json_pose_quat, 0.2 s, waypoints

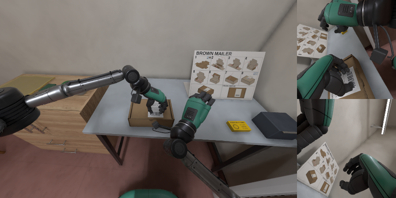R 442 -216 173, 57 -72 -40, 48 -10 87, 26, tips 15 26 125, 21 67 126, 4 67 125, -13 68 122, -27 70 109. L 464 -37 97, 0 3 -100, -9 100 3, 30, tips 15 -24 125, 21 -69 126, 4 -71 126, -13 -70 121, -28 -71 109. Base. Head 0 34. Camera 157 0 470, 72 0 -69, 0 -100 0
{"right": {"position": [0.442, -0.216, 0.173], "rotation": [0.541, 0.734, 0.398, 0.097], "gripper": 0.026, "thumb": [0.015, 0.026, 0.125], "index": [0.021, 0.067, 0.126], "middle": [0.004, 0.067, 0.125], "ring": [-0.013, 0.068, 0.122], "little": [-0.027, 0.070, 0.109]}, "left": {"position": [0.464, -0.037, 0.097], "rotation": [0.002, -0.047, 0.999, 0.013], "gripper": 0.030, "thumb": [0.015, -0.024, 0.125], "index": [0.021, -0.069, 0.126], "middle": [0.004, -0.071, 0.126], "ring": [-0.013, -0.070, 0.121], "little": [-0.028, -0.071, 0.109]}, "base": [0.000, 0.000, 0.000], "head": [-0.002, 0.601]}

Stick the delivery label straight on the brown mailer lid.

{"right": {"index": [0.021, 0.068, 0.126]}, "left": {"position": [0.464, -0.015, 0.128], "rotation": [-0.001, -0.062, 0.998, 0.013], "gripper": 0.043, "thumb": [0.015, -0.019, 0.125], "index": [0.021, -0.076, 0.126], "middle": [0.004, -0.076, 0.126], "ring": [-0.013, -0.075, 0.121], "little": [-0.028, -0.078, 0.109]}}
